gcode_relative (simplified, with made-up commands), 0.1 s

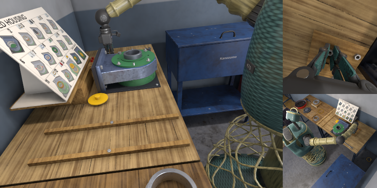R 824 -439 885, 0 0 -100, -23 97 0, 13. Base. Camera 481 559 1266, 14 -82 -55, -99 -11 -9

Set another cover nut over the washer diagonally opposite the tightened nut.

G91 G1 X-0.7 Y1.0 Z4.7 A0.0 B0.0 C0.0 S8.5
